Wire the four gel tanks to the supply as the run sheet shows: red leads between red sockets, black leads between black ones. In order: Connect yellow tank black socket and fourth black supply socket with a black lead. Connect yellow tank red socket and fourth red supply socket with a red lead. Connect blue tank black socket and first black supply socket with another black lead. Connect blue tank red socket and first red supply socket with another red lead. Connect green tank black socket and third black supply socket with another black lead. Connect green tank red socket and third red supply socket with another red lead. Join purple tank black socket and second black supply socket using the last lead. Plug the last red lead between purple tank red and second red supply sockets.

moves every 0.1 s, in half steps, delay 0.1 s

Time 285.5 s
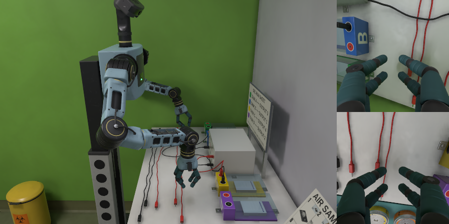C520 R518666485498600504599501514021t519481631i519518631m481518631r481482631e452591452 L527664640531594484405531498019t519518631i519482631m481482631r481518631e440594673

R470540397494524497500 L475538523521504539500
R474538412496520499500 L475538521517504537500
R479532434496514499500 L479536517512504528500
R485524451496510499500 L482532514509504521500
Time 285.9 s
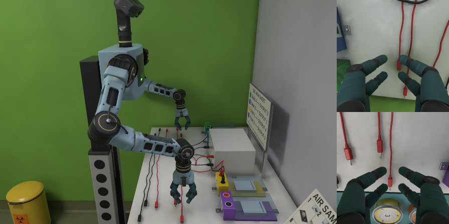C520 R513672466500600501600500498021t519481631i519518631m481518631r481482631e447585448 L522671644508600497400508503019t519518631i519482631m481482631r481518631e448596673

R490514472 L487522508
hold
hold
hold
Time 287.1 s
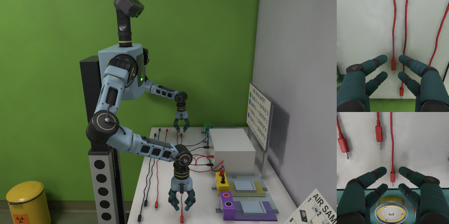C520 R512675462500600500600500495021t519481631i519518631m481518631r481482631e446584448 L520675646500600500400500505019t519518631i519482631m481482631r481518631e452598672

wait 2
L498500500
hold
R498506500 L498508500t500498499i500504499m500503499r500496499
R498520502 L496520499500498502500t500491497i500514495m500514495r500485495
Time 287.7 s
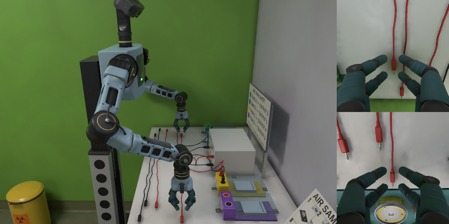C520 R512675462500600500600500495021t519481631i519518631m481518631r481482631e446585448 L521675646500600500400500505019t519518631i519482631m481482631r481518631e452598672

R498534502 L496536499500496502500t500497499i500506498m500505498r500494498
R498544502 L494546499t500491497i500515494m500514495r500485494
R498546502 L496548499500496500500t500503502i500493503m500494503r500507503
R498540502 L496542499
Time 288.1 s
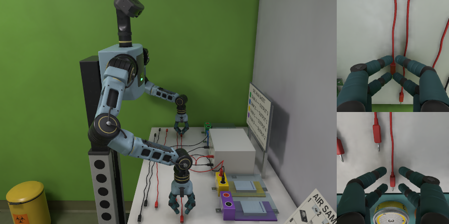C520 R512681462500600500600500495021t519481631i519518631m481518631r481482631e446588450 L520681646499600500400499503000t519510628i519495627m481493627r481506627e452600670

R498532502 L496532501i500490504
R498524502 L498524500r500504501
R498516500 L498516500
R498508500
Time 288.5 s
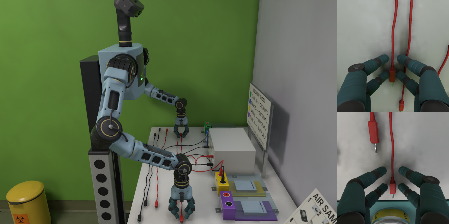C520 R512686462500600500600500495021t519481631i519518631m481518631r481482631e447591453 L520686646499600500400499502014t519515631i519485631m481485631r481515631e453602668

hold
L498504502
Rt500504500i500495500m500495500r500504500 Lt500496500i500504500m500504500r500496500
hold
Rt500505500i500495500m500495500r500504500 Lt500495500i500504500m500504500r500496500
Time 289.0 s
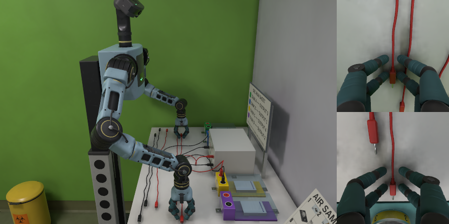C520 R512687462500600500600500495020t519482631i519518631m481518631r481482631e447592453 L520686645500600500400500502014t519515631i519485631m481484631r481515631e453602668

Rt500505500i500495500m500495500r500504500 Lt500496500i500504500m500499500r500501500
Rt500504500i500495500m500495500r500504500 Lt500495500i500504500
Rt500505500i500495500m500501500r500499500 Lt500495500i500504500
Rt500505500i500495500m500501500 Lt500496500i500504500
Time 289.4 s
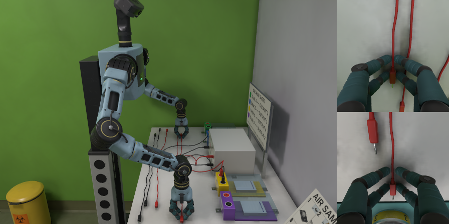C520 R512687462500600500600500495008t519488631i519512631m481513631r481486631e447592453 L520686645500600500400500502004t519509631i519490631m481486631r481514631e453602668

Rt500505500i500495500 Lt500495500i500505500
Rt500505500i500495500 Lt500495500
Rt500505500i500494500 Lt500494499i500506499
Rt500507499i500493499 Lt500492496i500511495m500508497r500491497
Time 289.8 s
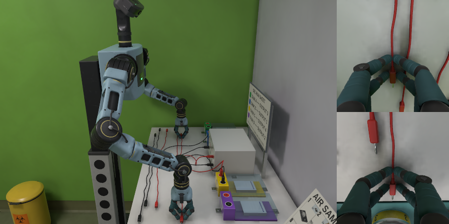C520 R512686462500600500600500495000t519493632i519508632m481514631r481485631e447592453 L520686645500600499400500502000t519507632i519491632m481485631r481514631e453602668

Rt500509496i500487494m500488496r500511497 Lt500480488i500530482m500528486r500472486
Rt500522487i500468479m500469483r500530484 Lt500469478i500543465m500541471r500459470
Rt500532476i500455461m500457467r500542468 Lt500466474i500546458m500543464r500457464
R498498502t500535473i500453455m500455461r500544463 L498500500
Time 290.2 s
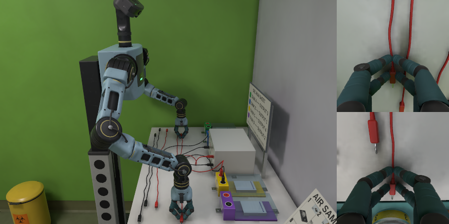C520 R512686462500600500600500495000t519493633i519508633m481512631r481487631e447592453 L520686645500600499400500502000t519506632i519492632m481488630r481511630e453602668

R498490502500500500500m500456462 L498490500m500542465
R499474506t500531476i500455457r500543464 L498476498t500469476
R499456508 L499458494
R498446512 L497446490
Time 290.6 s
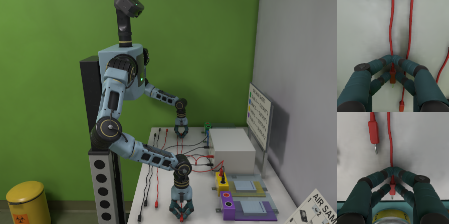C520 R512685462500600500600500495000t519496630i519506632m481510631r481488630e447591452 L520685645500600500400500502000t519504631i519493631m481489630r481511630e453602668

R498442514 L498442486
R498452512 L498452488
R499468508 L499470494
hold
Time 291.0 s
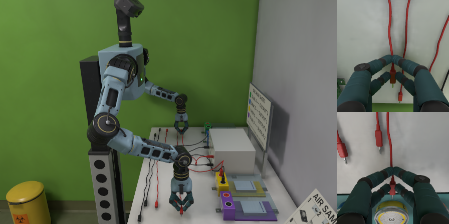C520 R512677464500600500600500495000t519496630i519506632m481510631r481488630e446586449 L520677643500600500400500502000t519504631i519493631m481489630r481511630e452600670

hold
L498498500
hold
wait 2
R501490518500496500500 L510480497499494496500
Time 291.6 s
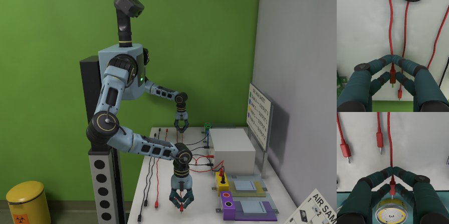C520 R512675464500600500600500495000t519496630i519506632m481510631r481488630e446585448 L520675643500600500400500502000t519504631i519493631m481489630r481511630e452599671

R507478539500490498500 L523462493495488491500
R511466564501484496500 L538448491490480484500
R515458583503478494500 L544446488487474480500
R517456597503474494500 L546452486485468476500
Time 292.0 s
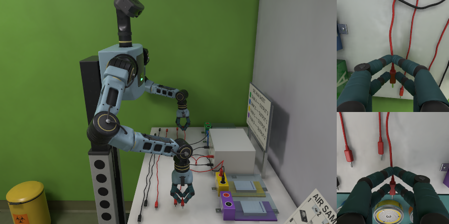C520 R513672471501600500600499501000t519496630i519506632m481510631r481488630e446585449 L524670642505600497400505495000t519504631i519493631m481489630r481511630e452599671

R519458608503470494500 L548460487484466473500
R520464616503466492500 L546470486484464471500
R519470620503464492500 L544478488482464469500
R519476620503460492500 L540482489482466469500
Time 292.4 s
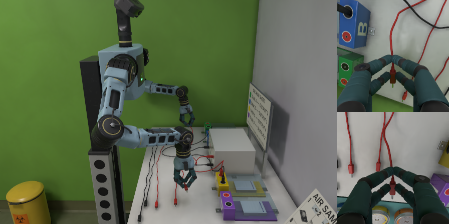C520 R517665488504600502598495517000t519496630i519506632m481510631r481488630e449589451 L532663639520598490404517476000t519504631i519493631m481489630r481511630e449600669

R518482618505458493500 L536484489480468467500
R515486611505458493500 L532484490480468467500
R511490607505458491500 L528486490478470467500
R510490600505458491500 L525486491479470465500
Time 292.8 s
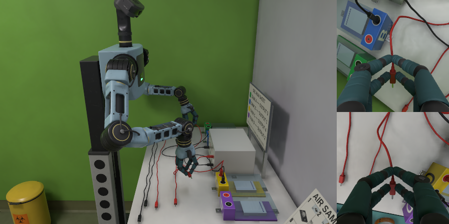C520 R520663506507600505592491539000t519496630i519506632m481510631r481488630e454597457 L539661637538591485415529457000t519504631i519493631m481489630r481511630e444603664

R507492596505456493500 L525486493479472465500
R505494592505456493500 L523486493477472464500
R504496589505456493500 L523484493477474464500
R504496589505456493500 L521484493474474466500
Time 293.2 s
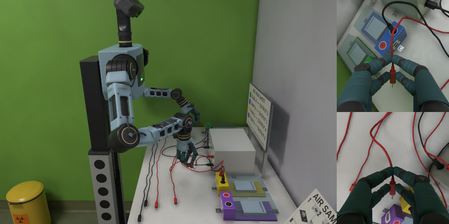C520 R521662520510599509581487557000t519496630i519506632m481510631r481488630e460602463 L543659636555582482427536442000t519504631i519493631m481489630r481511630e438605658

R502498587505456493500 L519484493474476466500
R500498587505458495500 L519486493473476466500
R500498589505458495500 L517486492473476464500
R501496591507458495500 L517484492473478464500
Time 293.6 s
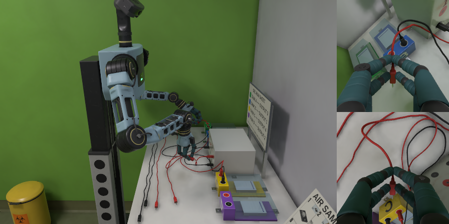C520 R522661536511598514563482576000t519496630i519506632m481510631r481488630e465606470 L548656635573565480445538426000t519504631i519493631m481489630r481511630e433606652

R505496592507456493500 L517484492473478466500
R507496596507456493500 L519484493471478466500
R510496600507456495500 L519488493468478467500
R513494607507458495500 L521492493468478467500
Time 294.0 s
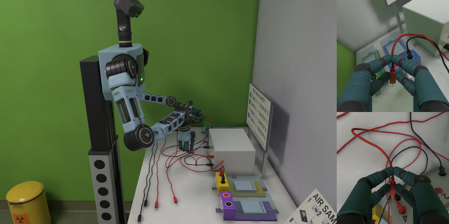C520 R523661551510598520542478588000t519496630i519506632m481510631r481488630e471609478 L551653633586547481462534414000t519504631i519493631m481489630r481511630e430607647

R516492613507458495500 L523496495468480467500
R522490618507460495500 L525502495468480467500
R528490619507462495500 L527506498468480469500
R536496616507464495500 L526510500468480469500
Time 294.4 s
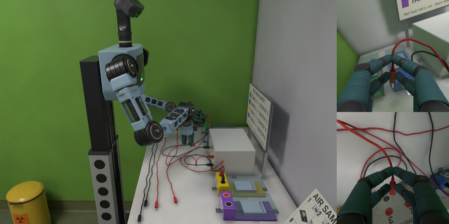C520 R526660569507597525521474594000t519496630i519506632m481510631r481488630e480610490 L556652632595528484477523405000t519504631i519492631m481489630r481511630e433607651

R545504609507468495500 L526512502468480471500
R552518588507474497500 L522512501470482471500
R553526566505484497500 L520512501473484476500
R547528539 L523514497480488481500
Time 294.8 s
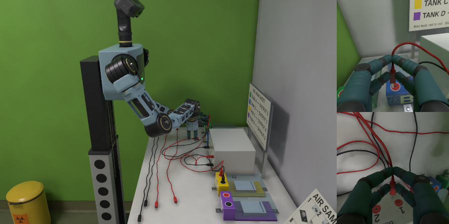C520 R534662586504596528504472596000t519496630i519506632m481510631r481488630e489608505 L560654633599511491491508401000t519504631i519492631m481489630r481511630e441608655

R538526519 L523514497486492488500
R523518505 L519512497
L510506497496498497500
hold
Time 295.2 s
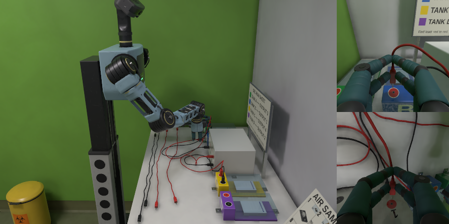C520 R540666590504596529501471596000t519496630i519506632m481510631r481488630e492605512 L564656633600503495495501400000t519504631i519492631m481489630r481511630e448610653

hold
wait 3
R499498496 L499498496
hold
hold
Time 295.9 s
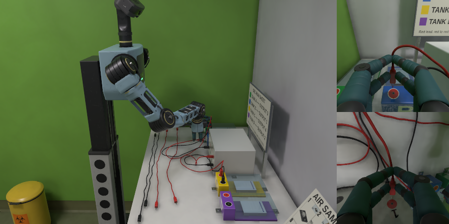C520 R540666590504596529502471596000t519496630i519506632m481510631r481488630e493605512 L564656633600503496496501400000t519504631i519492631m481489630r481511630e449611653

hold
R498500498
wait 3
R505498497 L494506497
R512498498 L492516497
R516498498 L494520497
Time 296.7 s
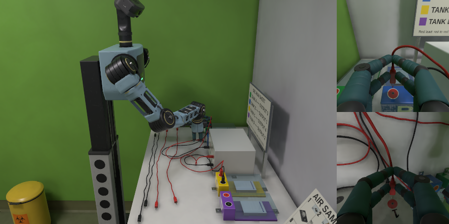C520 R540666590504596529502471596000t519496630i519506632m481510631r481488630e493605512 L564657633600503496496501400000t519504631i519492631m481489630r481511630e449611653

R518498499 L496520497
R516498498 L498516498
R514498498 L498514498
R512498498 L496512497
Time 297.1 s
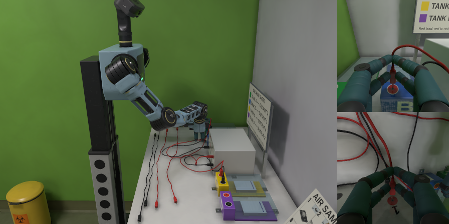C520 R543666590504596529502471596000t519496630i519506632m481510631r481488630e494604514 L564660633600503496496501400000t519504631i519492631m481489630r481511630e450611652

R510498497 L496510497
L496506499
hold
hold
